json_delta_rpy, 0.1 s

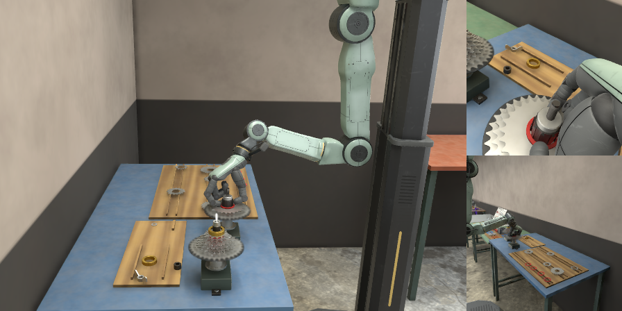R 432 192 113, -15 34 -93, 91 40 0, 24, tips 22 26 129, 22 85 131, 8 54 77, -14 51 69. Base. Camera 297 1452 678, 9 -95 -30, -99 -10 2

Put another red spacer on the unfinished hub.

{"arm": {"grip": 0.26, "thumb": {"thumb_x": -1.0, "thumb_y": -2.4, "thumb_z": 2.0}, "index": {"index_x": -1.0, "index_y": 3.3, "index_z": 2.0}, "middle": {"middle_x": 0.0, "middle_y": 0.0, "middle_z": 3.0}, "ring": {"ring_x": 0.0, "ring_y": -1.0, "ring_z": 3.0}}}
